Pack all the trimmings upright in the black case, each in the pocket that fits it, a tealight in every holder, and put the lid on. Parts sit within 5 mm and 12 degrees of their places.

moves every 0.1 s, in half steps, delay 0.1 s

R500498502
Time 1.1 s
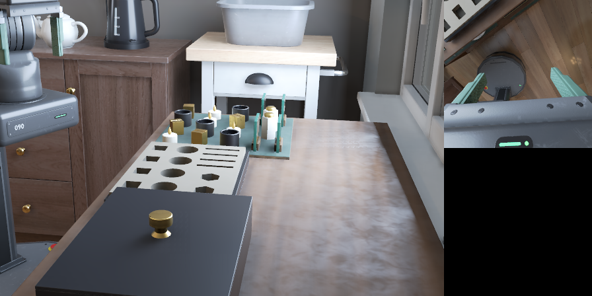C519 R410553521500600500442500418110e380449596

B501497504
B504490516
B508481531
B511472545
B514465556
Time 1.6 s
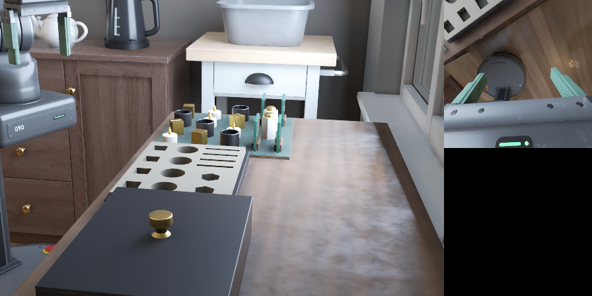C519 R416553520500600500448500415110e381449593

B517460565
B518458569
B518458570
B517460566
B516464560
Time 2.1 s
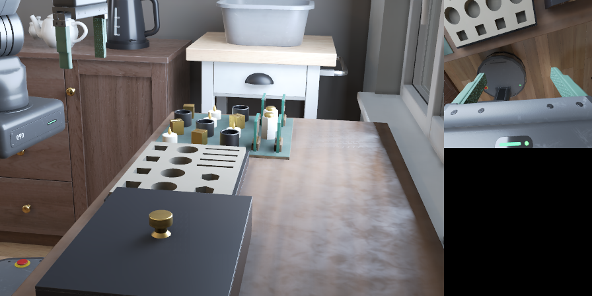C519 R438553515500600500471500404110e386449578

B513470550
B509478537
B505487522
R496498504
hold
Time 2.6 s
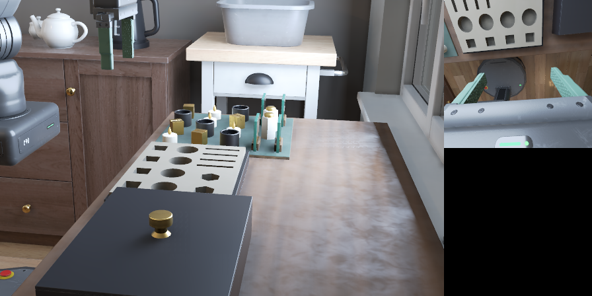C519 R452553516500600500485500401110e391449570

hold
hold
hold
hold
hold
R506506518500502500460
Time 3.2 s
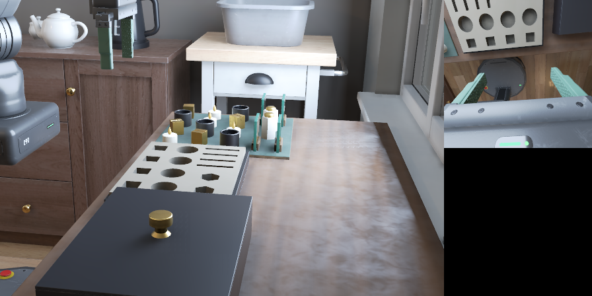C519 R451553516500600500485500401110e391449570

R516514537500504500460
R528522560500506500460
R536530577500508500500
R541536589500510500460
R543538594500512498460
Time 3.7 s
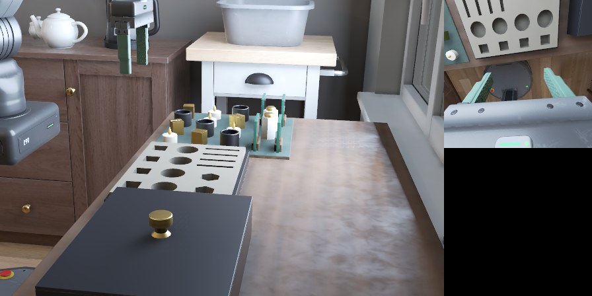C519 R458560530499600500480500402076e394449573

R545540596500512498474
R545538596502510500500
R543540594502510500500
R543540594500512498500
R543544592500512498500
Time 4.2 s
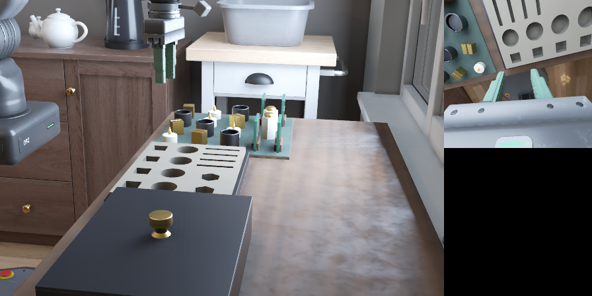C519 R471571557499600500469499405043e404452580

R543548590502510500500
R540556587502510500500
R538562583502510498500
R535570575502508498500
R530576563
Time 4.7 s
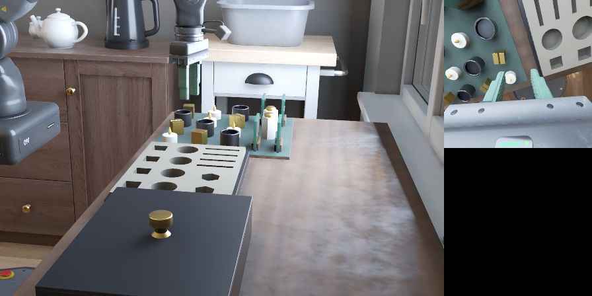C519 R482586581500600500460500408043e418459590

R522576544500502500500
R513568527
R503550514
R500530504502500498500
R498512500
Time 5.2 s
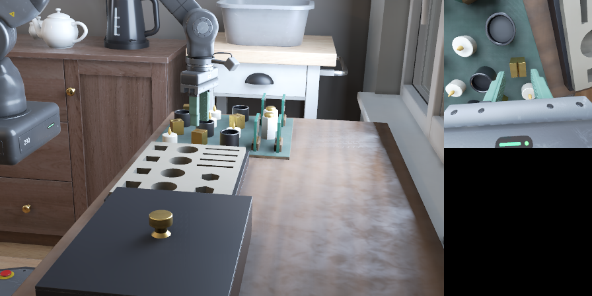C519 R486604590499600500458499409043e433470598

R498504498
hold
hold
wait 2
R498496500
hold
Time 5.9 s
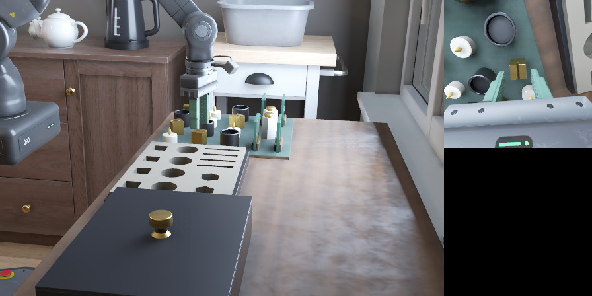C519 R486605590500600500458500409043e434471598

hold
hold
R498512498
R498526498
R498528498
R498522498
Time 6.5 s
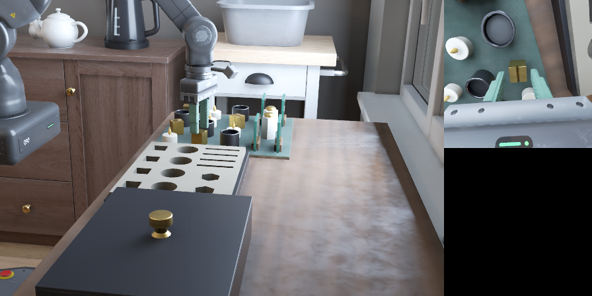C519 R486609590500600500458500409043e436472598

R496514498
R498504500
hold
R500498500500500500483
hold
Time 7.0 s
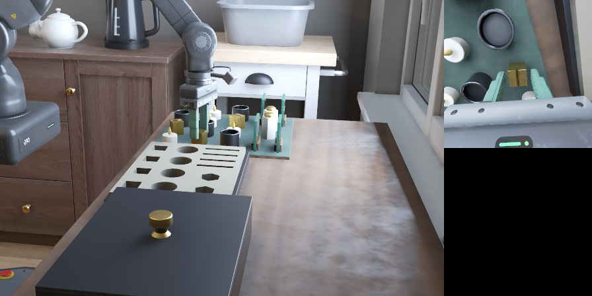C519 R486611590500600500458500409043e438474598

hold
hold
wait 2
R495480494
R493462487
R486446463500498500500
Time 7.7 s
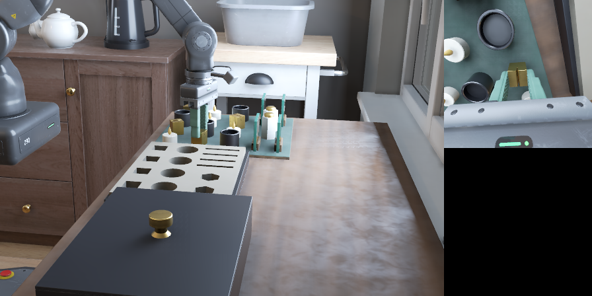C519 R486610589500600500458500409030e437473598

R478442438500494500500
R470450415500492500500
R465464403500490500500
R464474397498488500500
R464482395498488500500
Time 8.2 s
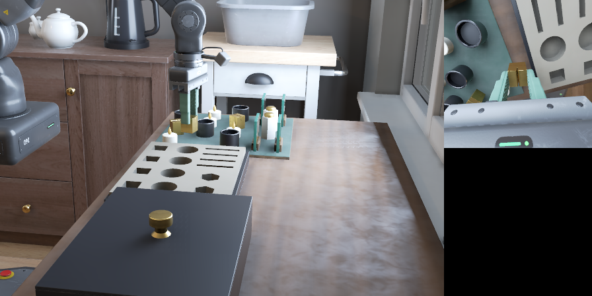C519 R481598574500600501463501407030e427464587

R464488395500490500500
R462492395500490500500
R462494395498490500500
R464496395498488500500
R464498395498488500500
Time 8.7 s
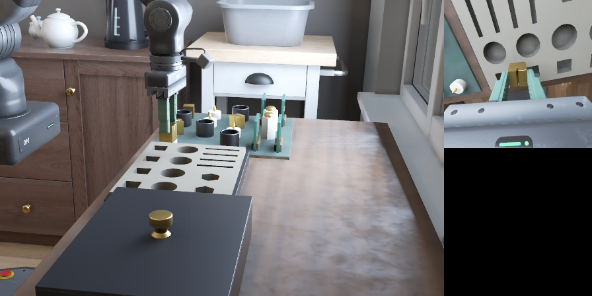C519 R470594542500600501474501404030e422462571

R462502395498490500500
R462506397498490500500
R464510401498490500500
R470516415500492500500
R476520434
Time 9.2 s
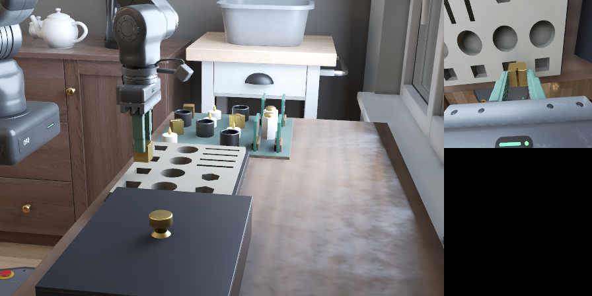C519 R461596513500600500484500401030e420465555

R484522459
R492520481
R498512496498500500500
hold
R498496502
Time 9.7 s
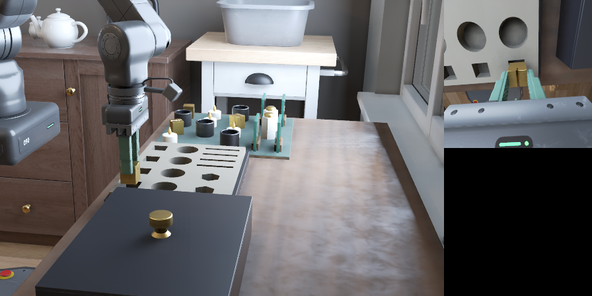C519 R457601503500600500486500401030e421469547

hold
hold
hold
R500498504
R501498506
hold
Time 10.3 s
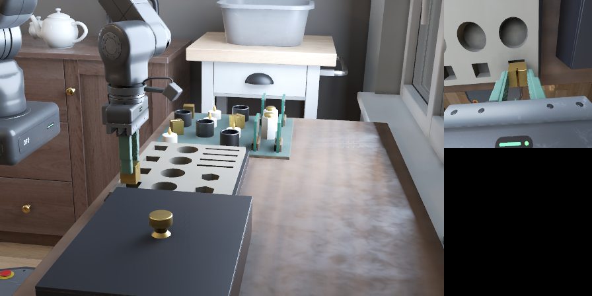C519 R457601503500600500486500401030e421469547

R498498502
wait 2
R498500502
R500504500
R500510500
R498514502
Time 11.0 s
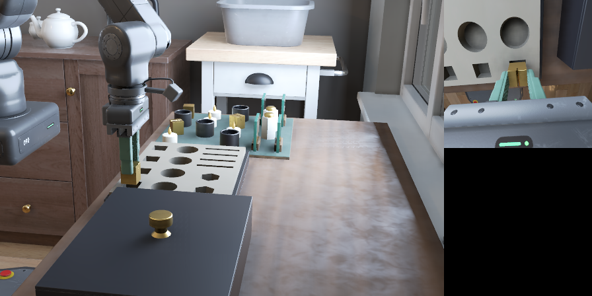C519 R457602503500600500486500401030e422470547

R498524502
R498532502
R498522502
R498506502
hold
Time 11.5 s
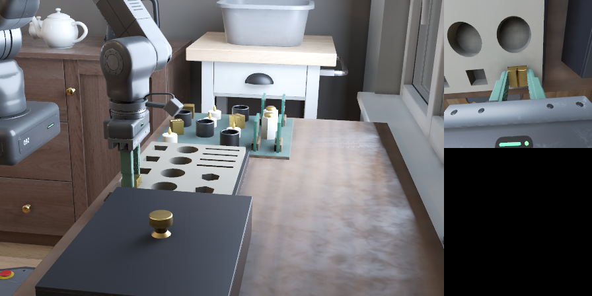C519 R457608503500600500486500401030e425473544

hold
R498498502500500500510
hold
hold
hold
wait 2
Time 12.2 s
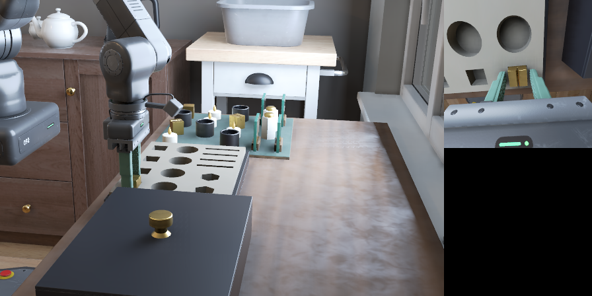C519 R457608503500600500486500401040e425473544

R500490500
R500476500
R499464510500500500503
R500456524500498500500
R505454550500494500500
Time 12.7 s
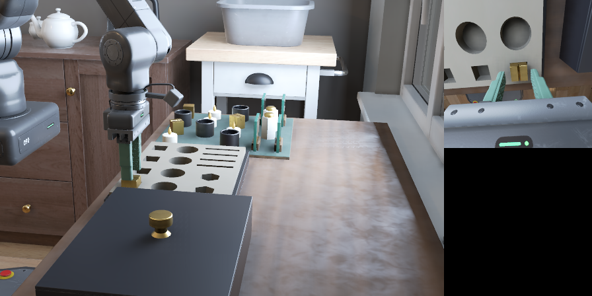C519 R458603504500600500486500401043e423471546

R510462579500488500500
R512474601500486500500
R511484609500484500500
R511492611500484500500
R513496611500484500500
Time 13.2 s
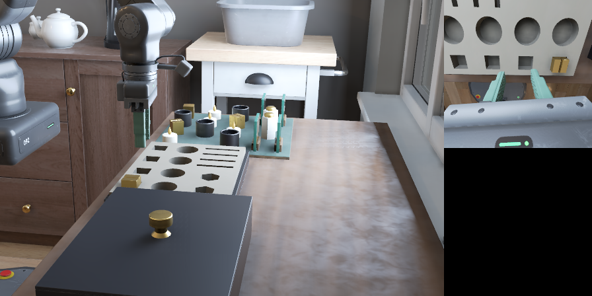C519 R460595525500600500496500400043e419462562

R513500611500484500500
R511504611502484500500
R513506609502484500500
R513506609502484500500
R511508609502484500500
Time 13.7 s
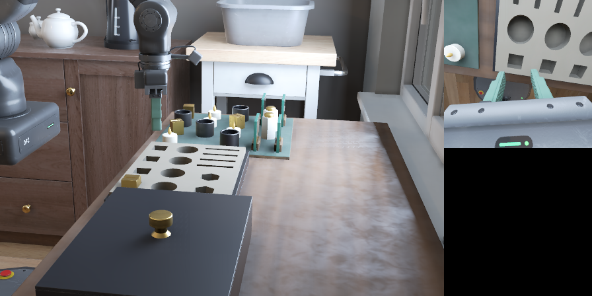C519 R464596559500600499513499401043e419459579

R513508609502484498500
R515510609500484498500
R513510609500486500500
R512512607502486500500
R512514605502484500500
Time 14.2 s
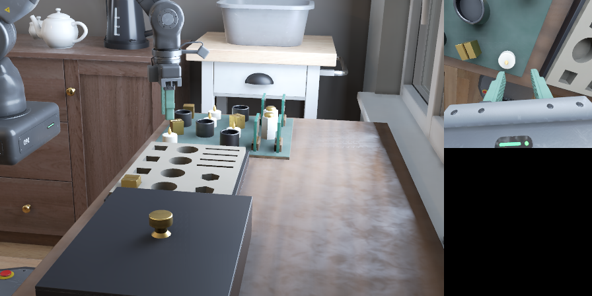C519 R468599589500600499527499404043e421461595

R511516597502486500500
R510518581
R508518560502498500500
R503518536
R502512516
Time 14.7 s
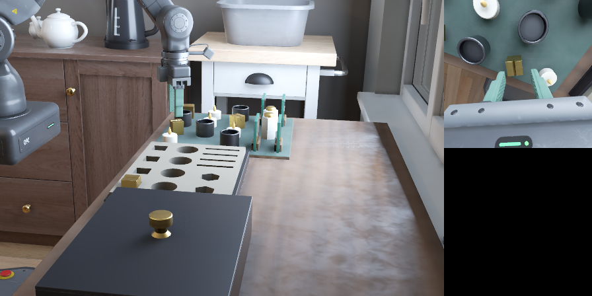C519 R470604611500600500535500406043e423465610

R498504504
hold
hold
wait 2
R498498496
R497498494
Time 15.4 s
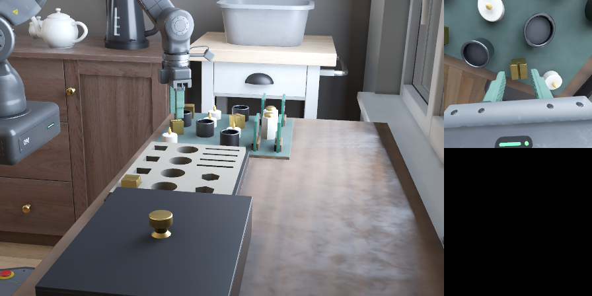C519 R471605613500600500535500406043e424466611

hold
hold
hold
R498512500
R498526500
R500530500
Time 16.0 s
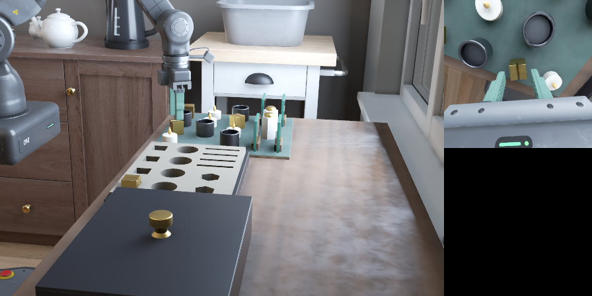C519 R471606612500600500535500406043e425467611

R500524498
R498512498
hold
hold
R498498498500500500483
hold
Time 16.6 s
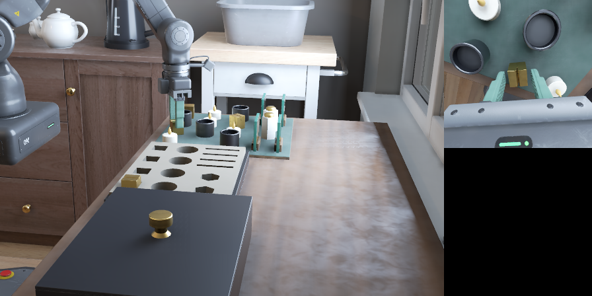C519 R471612612500600500535500406043e429470613

hold
hold
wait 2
R498482498
R497464494
R496446476500502498500
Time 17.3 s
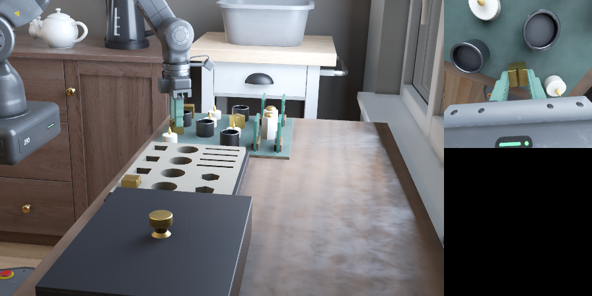C519 R471610612500600500535500406030e428469612

R494436454500506500500
R489442431500512500500
R487460411500516500500
R486476401500516500500
R486488397498518500500
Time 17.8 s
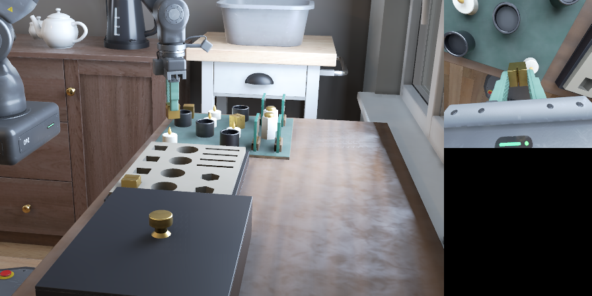C519 R469597598500600500527500404030e419460601

R486494397498518500500
R486496397500518500500
R486496397500518500500
R486496397498518500500
R486496397498518500500
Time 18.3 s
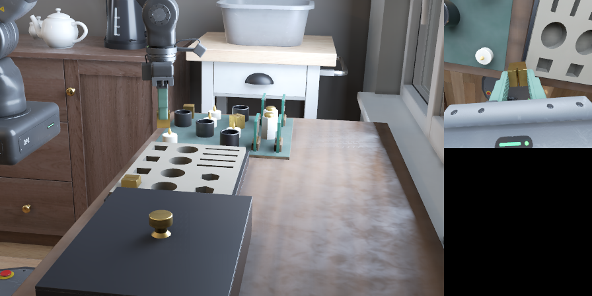C519 R466595569500600501511501401030e418458585

R486498399498518500500
R486500399498516500500
R486504399498516500500
R486508399500518500500
R487510405500516500500
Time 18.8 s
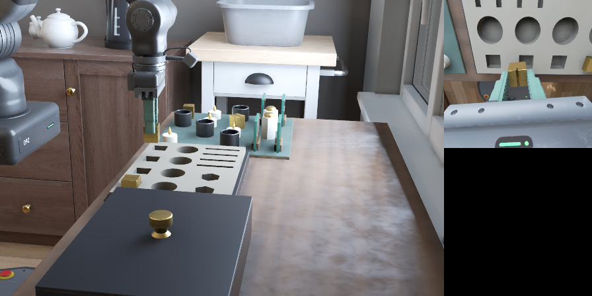C519 R463594544500600500496500400030e418460570

R488516421498510500500
R492520440
R495520464
R496518484
R498510496
